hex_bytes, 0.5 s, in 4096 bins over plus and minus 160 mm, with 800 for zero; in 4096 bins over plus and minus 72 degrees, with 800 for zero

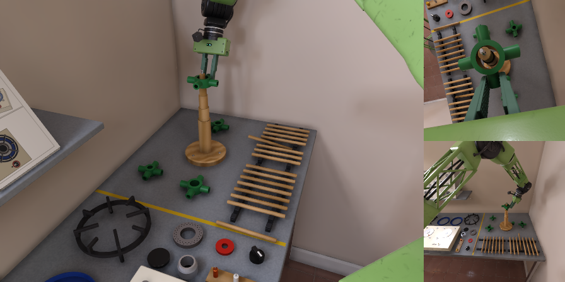R -26 415 1012, -16 91 -38, -93 0 38, 21. Base. Camera 688, -1 54 84, 100 3 0

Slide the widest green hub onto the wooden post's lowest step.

6C97F9AB7800800800FFF800800800
